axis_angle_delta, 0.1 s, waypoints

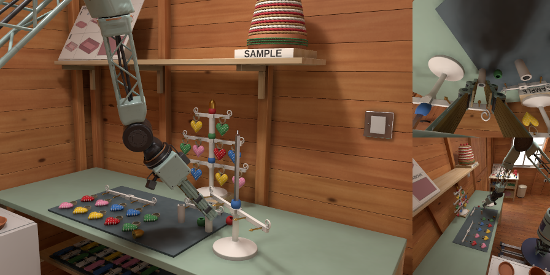R 847 -86 77, 55 -34 -77, 53 85 0, 23. Base. Camera -80 -737 510, 80 57 -17, 58 -81 1

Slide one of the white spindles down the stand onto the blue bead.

position: -0.1 0.0 0.1; rotation: 0.10 -0.95 0.30 0.1; gripper: 1.0
